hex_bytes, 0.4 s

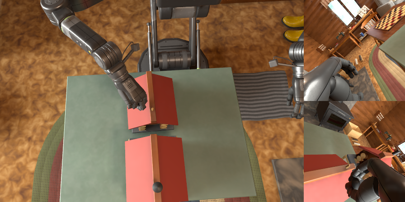R -51 876 326, 1 99 -15, 71 -11 -69, 11, tips 15 31 124, 24 57 125, 7 57 125, -10 43 56, -22 42 51. L 539 917 317, 10 94 -33, -1 33 94, 42, tips 14 -18 124, 24 -75 125, 6 -75 126, -10 -40 66, -21 -39 60. Base. Camera 1850, 0 93 36, 100 0 0

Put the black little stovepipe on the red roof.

917A4B6FD80980181CFFF8008008008008008008008008008008008008008008007F57FF8088008008008F3800800800800800800800800800800800800800800800800800800
